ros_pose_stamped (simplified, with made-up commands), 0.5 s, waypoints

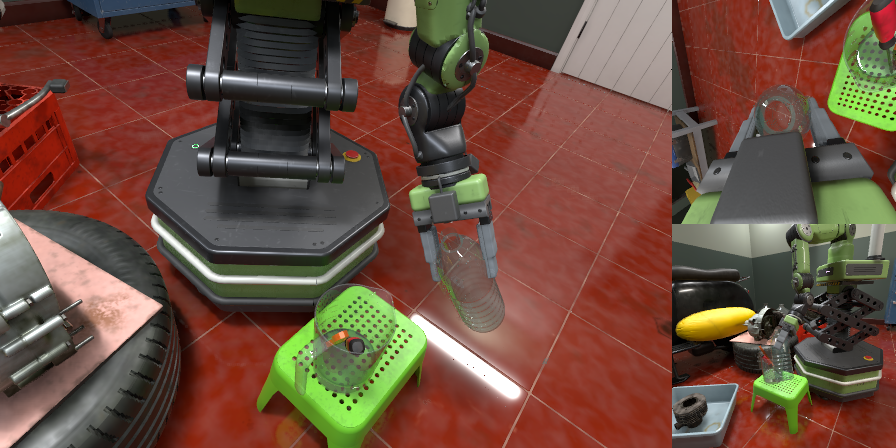R 427 270 403, 55 29 -78, -33 -78 -53, 63. Camera 776 16 798, -73 14 -67, 8 99 12
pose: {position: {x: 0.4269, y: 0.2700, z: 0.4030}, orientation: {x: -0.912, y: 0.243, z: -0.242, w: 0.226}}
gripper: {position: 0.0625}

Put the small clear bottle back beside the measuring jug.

pose: {position: {x: 0.3938, y: 0.2650, z: 0.3706}, orientation: {x: -0.957, y: -0.049, z: -0.225, w: 0.175}}
gripper: {position: 0.0570}
